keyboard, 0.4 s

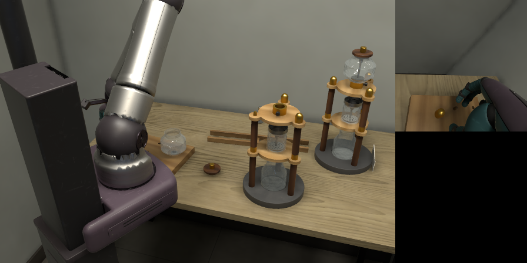R -330 724 1204, 0 100 0, -50 0 86, 38, tips 15 20 124, 24 73 126, 7 74 125, -10 40 66, -22 39 60. Base. Camera 848, -2 52 85, 100 3 0

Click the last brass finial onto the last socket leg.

> a5 f24 w2
